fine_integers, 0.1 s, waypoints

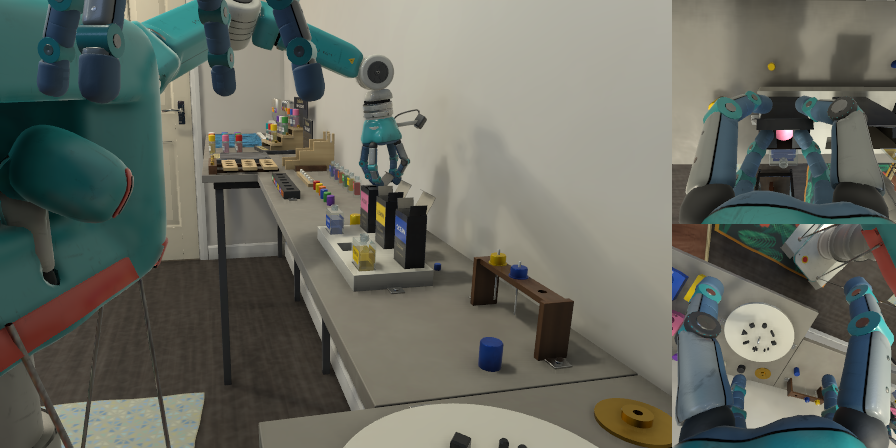R 294 -140 324, 0 0 -100, 0 100 0, 126, tips 0 -73 123, 72 0 123, 0 72 123, -72 0 123. L 364 673 134, 14 4 -99, 91 -40 11, 34, tips 0 24 123, 24 0 123, 0 -24 123, -24 0 123. Base. Camera 424 -423 321, -14 96 -25, 99 15 1
29424,-14011,32406,8,-31391,-13,12610,0,-7255,12322,7236,0,12328,0,7238,12328,-7237,0,12328,36397,67296,13361,25827,16981,2105,3448,0,2375,12324,2387,0,12293,0,-2414,12309,-2373,0,12287,0,0,0

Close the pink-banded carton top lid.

29483,-14118,32405,15,-31400,-6,12610,0,-7253,12323,7235,0,12329,0,7235,12329,-7235,0,12329,35440,66926,13287,25887,17023,2098,3429,0,2392,12361,2395,0,12281,0,-2329,12328,-2397,0,12363,-5,0,1
